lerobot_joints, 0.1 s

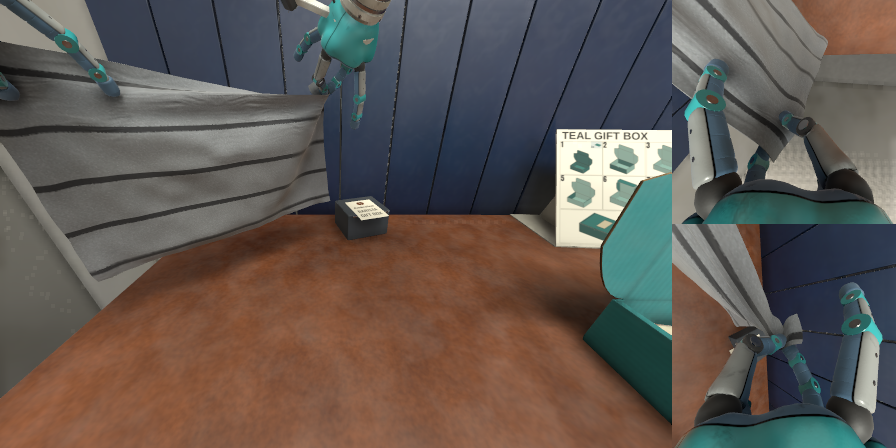R joints 119 31 -112 82 80 -29 131, 622 16 345, 66 36 -66, 68 -67 31, 0, tips 0 -5 122, 75 0 122, 0 5 122, -76 0 122. L joints 135 74 -124 133 -95 72 -66, 412 312 339, 42 31 -85, -69 -50 -52, 0, tips 0 2 124, 75 0 122, 0 -8 124, -76 0 122. Torso joints 500. Base. Head 0 28. Camera 168 0 322, 88 0 -47, 0 -100 0
{"right_j1.pos": 118.7, "right_j2.pos": 30.8, "right_j3.pos": -112.4, "right_j4.pos": 82.4, "right_j5.pos": 79.9, "right_j6.pos": -29.4, "right_j7.pos": 131.0, "right_grip.pos": 0, "right_thumb_x.pos": 0.0, "right_thumb_y.pos": -5.1, "right_thumb_z.pos": 121.9, "right_index_x.pos": 75.3, "right_index_y.pos": 0.0, "right_index_z.pos": 121.7, "right_middle_x.pos": 0.0, "right_middle_y.pos": 5.4, "right_middle_z.pos": 121.9, "right_ring_x.pos": -75.5, "right_ring_y.pos": 0.0, "right_ring_z.pos": 122.0, "left_j1.pos": 135.2, "left_j2.pos": 73.9, "left_j3.pos": -124.1, "left_j4.pos": 132.9, "left_j5.pos": -95.0, "left_j6.pos": 72.5, "left_j7.pos": -66.4, "left_grip.pos": 0, "left_thumb_x.pos": 0.0, "left_thumb_y.pos": 1.5, "left_thumb_z.pos": 124.3, "left_index_x.pos": 75.2, "left_index_y.pos": 0.0, "left_index_z.pos": 121.6, "left_middle_x.pos": 0.0, "left_middle_y.pos": -7.6, "left_middle_z.pos": 123.8, "left_ring_x.pos": -75.6, "left_ring_y.pos": 0.0, "left_ring_z.pos": 121.6, "t1.pos": 500.1, "forward.pos": 0.0, "left.pos": 0.0, "turn_left.pos": 0.0, "pan.pos": 0.1, "tilt.pos": 28.0}

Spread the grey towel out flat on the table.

{"right_j1.pos": 118.7, "right_j2.pos": 30.9, "right_j3.pos": -112.4, "right_j4.pos": 82.4, "right_j5.pos": 79.9, "right_j6.pos": -29.4, "right_j7.pos": 131.1, "right_grip.pos": 0, "right_thumb_x.pos": 0.0, "right_thumb_y.pos": 9.3, "right_thumb_z.pos": 112.9, "right_index_x.pos": 75.7, "right_index_y.pos": 0.0, "right_index_z.pos": 122.1, "right_middle_x.pos": 0.0, "right_middle_y.pos": -15.7, "right_middle_z.pos": 107.8, "right_ring_x.pos": -75.2, "right_ring_y.pos": 0.0, "right_ring_z.pos": 122.1, "left_j1.pos": 135.2, "left_j2.pos": 73.9, "left_j3.pos": -124.1, "left_j4.pos": 133.0, "left_j5.pos": -95.0, "left_j6.pos": 72.5, "left_j7.pos": -66.4, "left_grip.pos": 0, "left_thumb_x.pos": 0.0, "left_thumb_y.pos": -17.5, "left_thumb_z.pos": 111.3, "left_index_x.pos": 74.8, "left_index_y.pos": 0.0, "left_index_z.pos": 121.7, "left_middle_x.pos": 0.0, "left_middle_y.pos": 17.2, "left_middle_z.pos": 106.9, "left_ring_x.pos": -76.2, "left_ring_y.pos": 0.0, "left_ring_z.pos": 121.4, "t1.pos": 500.1, "forward.pos": 0.0, "left.pos": 0.0, "turn_left.pos": 0.0, "pan.pos": 0.1, "tilt.pos": 28.1}
